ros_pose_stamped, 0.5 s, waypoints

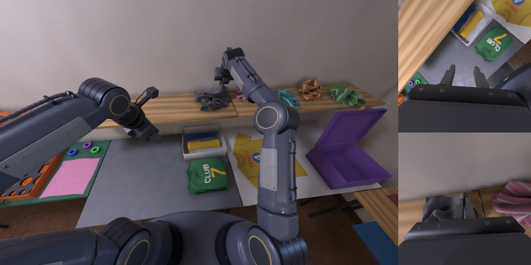R 768 -127 479, 64 2 -77, 4 -100 0, 4. L 376 168 488, 41 -10 -91, -68 -70 -22, 45. Base. Head 0 48. Camera 52 1 847, 67 0 -74, 0 -100 0
right_pose: {position: {x: 0.7683, y: -0.1274, z: 0.4788}, orientation: {x: -0.939, y: -0.016, z: -0.342, w: 0.007}}
right_gripper: {position: 0.0040}
left_pose: {position: {x: 0.3762, y: 0.1680, z: 0.4882}, orientation: {x: -0.897, y: 0.386, z: -0.213, w: 0.033}}
left_gripper: {position: 0.0447}
base: {forward: 0.0000, left: 0.0000, turn_left: 0.000}
head: {pan: 0.002, tilt: 0.837}

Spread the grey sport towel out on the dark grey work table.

right_pose: {position: {x: 0.7231, y: -0.1011, z: 0.5460}, orientation: {x: -0.933, y: -0.033, z: -0.359, w: 0.012}}
right_gripper: {position: 0.0000}
left_pose: {position: {x: 0.3762, y: 0.1681, z: 0.4881}, orientation: {x: -0.897, y: 0.386, z: -0.213, w: 0.034}}
base: {forward: -0.0001, left: 0.0000, turn_left: 0.000}
head: {pan: 0.005, tilt: 0.836}
